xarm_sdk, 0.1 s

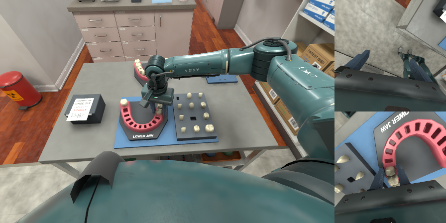R 476 -125 919, -1 0 -100, 56 83 0, 34. L 366 443 1153, 0 0 -100, 0 -100 0, 110. Base. Head -20 52. Camera 100 -25 1408, 58 -21 -79, -34 -94 0
right.set_servo_cartesian([475.8, -124.5, 919.1, -180.0, -0.5, 146.2])
right.set_gripper_position(266)
left.set_servo_cartesian([365.7, 442.9, 1153.1, -180.0, 0.0, 0.1])
left.set_gripper_position(850)
base.move(0.0, 0.0, 0.0)
head.move(-19.7, 51.7)

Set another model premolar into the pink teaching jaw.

right.set_servo_cartesian([475.5, -125.5, 943.1, -180.0, -0.5, 145.7])
left.set_servo_cartesian([365.6, 442.9, 1153.2, -180.0, -0.1, 0.1])
base.move(0.0, -0.1, 0.0)
